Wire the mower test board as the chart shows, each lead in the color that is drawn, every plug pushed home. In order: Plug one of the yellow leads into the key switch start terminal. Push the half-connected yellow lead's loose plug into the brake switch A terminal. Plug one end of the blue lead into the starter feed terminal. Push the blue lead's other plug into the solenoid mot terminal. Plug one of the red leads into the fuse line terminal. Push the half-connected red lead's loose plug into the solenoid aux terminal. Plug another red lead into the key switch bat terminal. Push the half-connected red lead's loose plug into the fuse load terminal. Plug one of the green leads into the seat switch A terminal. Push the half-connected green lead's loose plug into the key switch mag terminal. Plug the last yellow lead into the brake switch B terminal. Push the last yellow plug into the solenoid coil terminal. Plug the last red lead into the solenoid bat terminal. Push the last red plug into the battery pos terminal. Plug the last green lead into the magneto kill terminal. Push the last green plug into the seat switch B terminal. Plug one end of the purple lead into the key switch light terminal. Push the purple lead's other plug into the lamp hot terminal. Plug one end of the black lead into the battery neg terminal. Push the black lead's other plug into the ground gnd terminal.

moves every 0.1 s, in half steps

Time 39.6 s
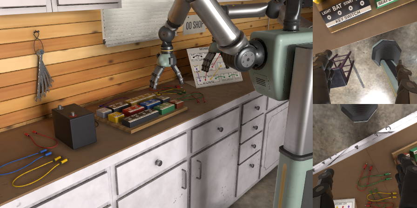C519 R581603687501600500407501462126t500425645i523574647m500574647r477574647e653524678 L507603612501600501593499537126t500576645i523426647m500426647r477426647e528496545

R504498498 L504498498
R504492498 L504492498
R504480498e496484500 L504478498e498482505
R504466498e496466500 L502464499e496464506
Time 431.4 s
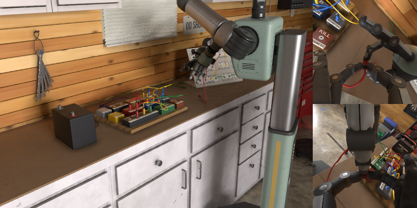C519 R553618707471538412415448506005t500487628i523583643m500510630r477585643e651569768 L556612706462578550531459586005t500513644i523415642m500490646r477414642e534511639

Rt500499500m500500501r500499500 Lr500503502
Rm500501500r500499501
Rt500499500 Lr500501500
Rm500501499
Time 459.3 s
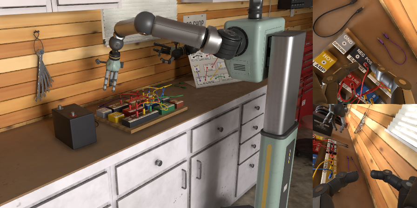C519 R501599746407518469464444575020t500480629i523602629m500518631r477596634e646581755 L432616671479595521502479598024t500521645i523397629m500480647r477397629e487530593

B496454559
B496456558
B496465548
B497475534
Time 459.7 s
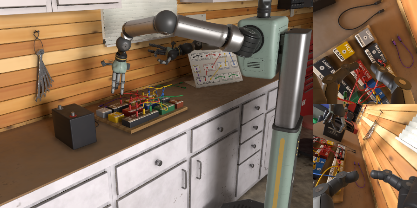C519 R495599739414517452452444567020t500480629i523602629m500518631r477596634e635581770 L441615651475595517485479597024t500521645i523397629m500480647r477397629e506530583

B499489516
hold
hold
hold
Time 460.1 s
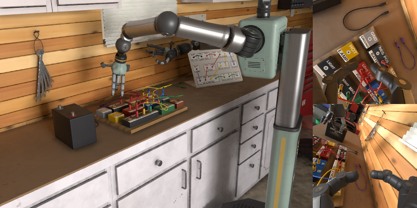C519 R493599736415518451450444566020t500480629i523602629m500518631r477596634e633581772 L440616648475595517483479596024t500521645i523397629m500480647r477397629e509530582

hold
hold
hold
hold
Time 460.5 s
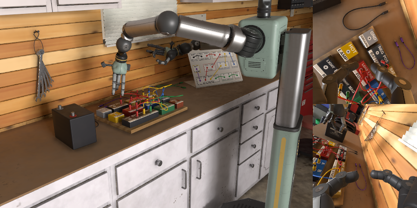C519 R494599737415517451451444566020t500480629i523602629m500518631r477596634e633581772 L441615649475595517483479596024t500521645i523397629m500480647r477397629e509530582

hold
hold
R513496510508496499500
R528496525516490498500
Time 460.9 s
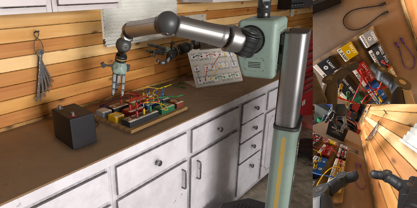C519 R495598738416520450449441563020t500480629i523602629m500518631r477596635e634580773 L441616649475595517483479596024t500521645i523397629m500480647r477397629e509530582

R545502546529482497500
R560508562541474494500
R573518578550466495500
R580530586555462497500
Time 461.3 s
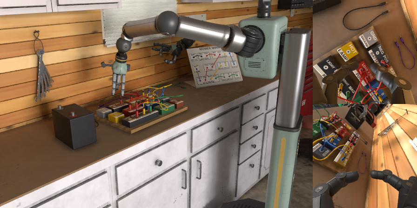C519 R508603753428540443437428529020t500480629i523602629m500518631r477596635e637569776 L441616649475595517483479596024t500521645i523397629m500480647r477397629e509530582

R580542586555462497500e494430507
R579552582554464495500
R576564579555464491500
R573574574554464489500
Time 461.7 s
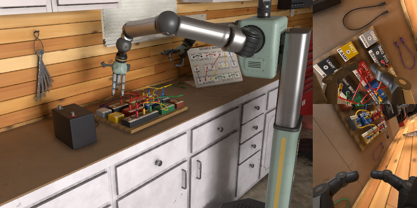C519 R525616771445564447433428482020t500480629i523602629m500518631r477596635e637556778 L441616649475595517483479596024t500521645i523397629m500480647r477397629e509530582

R567580570554464484500
R566586566556464479500
R559590560556462473500
R558594558556464468500
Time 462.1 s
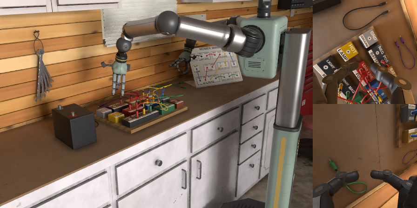C519 R540636787470589466435454439020t500480629i523602629m500518631r477596635e628549776 L441616649475595517483479596024t500521645i523397629m500480647r477397629e509530582

R548586549550468469500e430488477
R541574542543472472500
R529554529532480478500
R519536516522488485500
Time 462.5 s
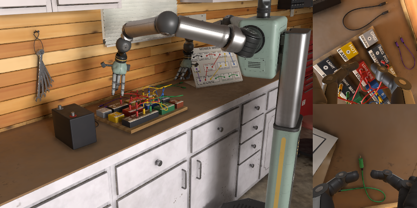C519 R548650796491599488443485420020t500480629i523602629m500518631r477596635e618548772 L441616649475595517483479596024t500521645i523397629m500480647r477397629e509530582

R510518504
R506506500503498497500
hold
hold
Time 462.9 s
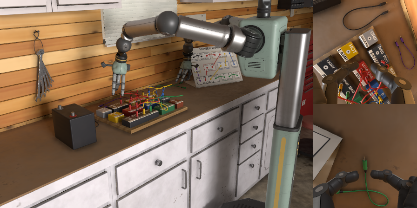C519 R549652796494599490444488418020t500480629i523602629m500518631r477596635e615549771 L441616649475595517483479596024t500521645i523397629m500480647r477397629e509530582

R501506497
R498516496
R498528494
R496536495
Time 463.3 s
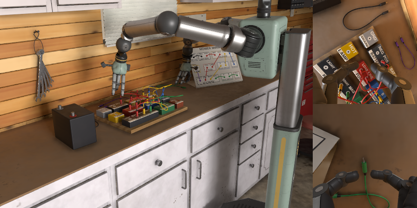C519 R548657796494599490444488418020t500480629i523602629m500518631r477596635e614551770 L441616649475595517483479596024t500521645i523397629m500480647r477397629e509530582

R498544494
R497542497
R498532496
R500522496t500502500m500498500r500506495
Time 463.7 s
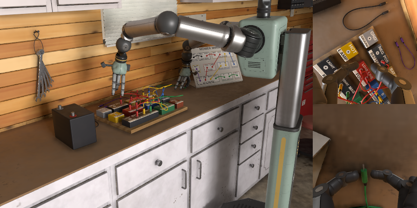C519 R547665795494599490444488418020t500480629i523602629m500518631r477596634e611557769 L441616649475595517483479596024t500521645i523397629m500480647r477397629e509530582

R501512497m500498499
R504508498t500504498i500497503m500494497r500504497
R503506497500498500500t500506498i500494505m500490495r500498502
Rt500506498i500494505m500490495r500493506
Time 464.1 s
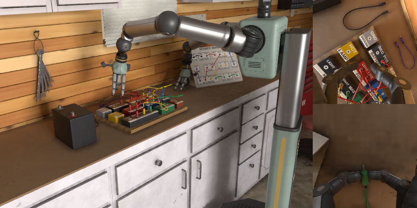C519 R547666795494599491444489418008t500484626i523599632m500511627r477599632e610558768 L441615649475595517483479596024t500521645i523397629m500480647r477397629e509530582

Ri500494505m500494498
Rt500498502i500504496m500502503r500504496
Rt500501501i500502498m500497500r500505496
Rt500504499i500496503m500491496r500501499
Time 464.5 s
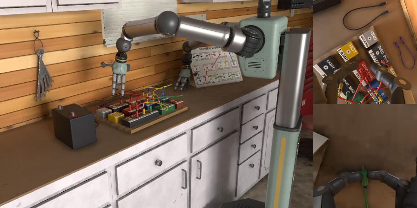C519 R547666795494599491444489418007t500485626i523599632m500510628r477600632e610558768 L441616649475595517483479596024t500521645i523397629m500480647r477397629e509530582

Rt500506498m500489494r500494505
Rt500508498i500494505m500488494r500494505
Ri500493504r500494505
Ri500493504m500488494r500494504
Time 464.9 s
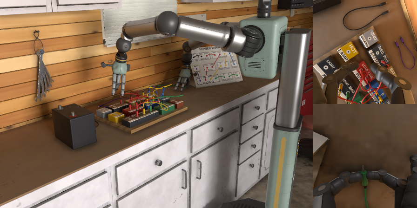C519 R547666795494599491444489418005t500486627i523590638m500509628r477593637e610558768 L441616649475595517483479596024t500521645i523397629m500480647r477397629e509530582

Ri500493504
Ri500493504r500497502
R503500497i500493504m500487493r500496503
R503494497
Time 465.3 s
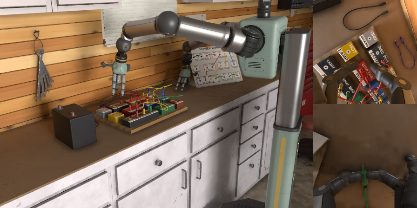C519 R547666795494599490444488418005t500486627i523585641m500509629r477589640e610558768 L441616649475595517483479596024t500521645i523397629m500480647r477397629e509530582

R503484497i500493503r500498501
R503464497503500501500i500494503m500487492r500501499
R503444497503498503500
R502420499509496505500e524448512
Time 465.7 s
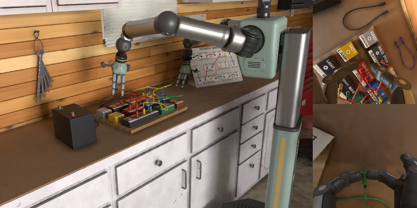C519 R547657795492599492445489417005t500486628i523578645m500509629r477584643e614554770 L441616649475595517483479596024t500521645i523397629m500480647r477397629e509530582

R503402501512494508500e536436513
R501388502518490512500e547434513
R497378503521488515500e557436511
R498374505525486520500e567442510
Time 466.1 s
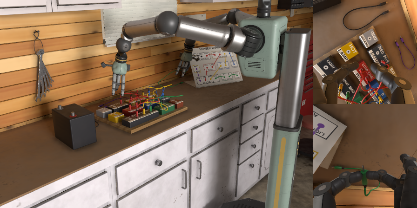C519 R546633796482598506453497412005t500486628i523578645m500509629r477584643e626539774 L441616649475595517483479596024t500521645i523397629m500480647r477397629e509530582

R499370507527484524500
R499372507527482530500
R499374509526480537500
R500378511523476547500
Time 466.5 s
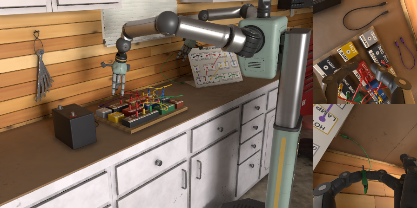C519 R544604799456587520466505406005t500486628i523578645m500509629r477584643e647531776 L441616649475595517483479596024t500521645i523397629m500480647r477397629e509530582

R498382512522472554500e622528502
R498392512520470561500e621550496
R498402512518468564500e613570491
R499410513517464569500e597570484
